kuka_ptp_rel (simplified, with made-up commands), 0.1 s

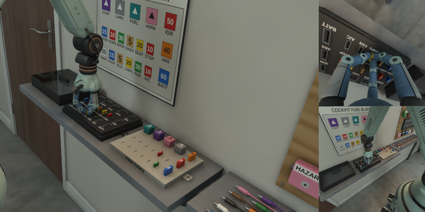R joints 7 25 117 1 31 -82, 413 -53 46, 0 0 -100, 27 96 0, 5, tips 0 -11 146, 7 7 144, -6 7 144. Torso joints 283. Base. Camera -297 -698 552, 80 40 -44, 49 -86 11

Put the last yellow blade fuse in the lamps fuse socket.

PTP_REL {A1 0.00, A2 -0.07, A3 0.02, A4 0.00, A5 0.06, A6 0.01}
GRIP(14.9)
SET_thumb({thumb_x 0.0, thumb_y -2.6, thumb_z 0.1})
SET_index({index_x 2.4, index_y 0.7, index_z 0.6})
SET_middle({middle_x -2.8, middle_y 0.7, middle_z 0.6})
